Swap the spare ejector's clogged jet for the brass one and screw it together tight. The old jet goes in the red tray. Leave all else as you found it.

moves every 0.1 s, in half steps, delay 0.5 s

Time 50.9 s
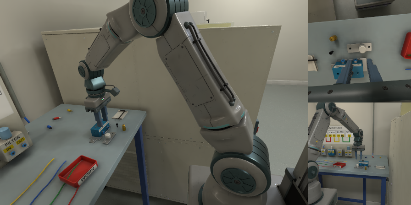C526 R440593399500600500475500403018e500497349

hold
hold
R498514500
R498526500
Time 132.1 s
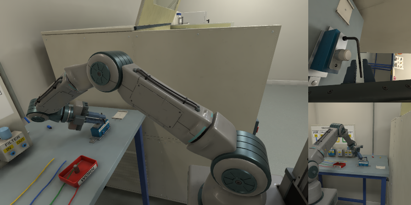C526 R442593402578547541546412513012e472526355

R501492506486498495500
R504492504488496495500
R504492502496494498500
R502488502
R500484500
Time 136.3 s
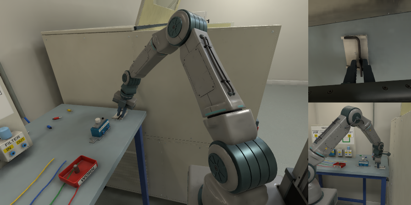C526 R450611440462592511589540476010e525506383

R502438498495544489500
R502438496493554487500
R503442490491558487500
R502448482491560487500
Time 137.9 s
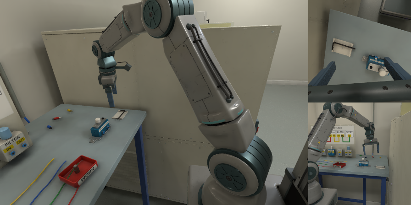C526 R449577421500600507499507400110e508495356

R498498498498502500500
hold
hold
hold
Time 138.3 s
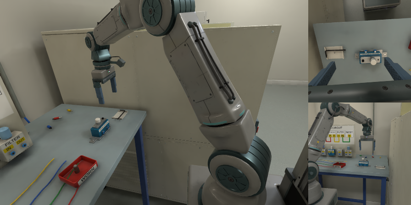C526 R447571414500600501475501403110e509493353

hold
hold
hold
hold
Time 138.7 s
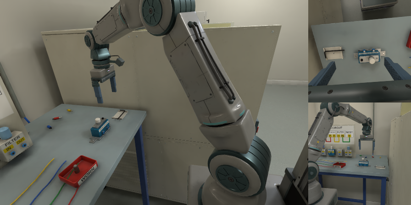C526 R447571414500600500474500403110e508494353

hold
hold
hold
hold
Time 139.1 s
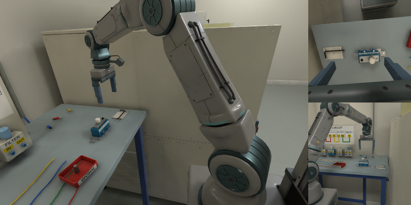C526 R447571414500600500474500403110e508494353

hold
hold
hold
hold
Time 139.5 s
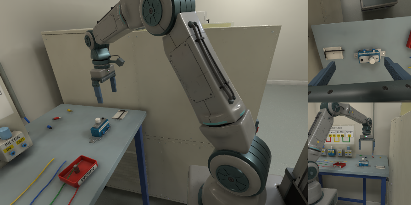C526 R447571414500600500474500403110e508494353

done
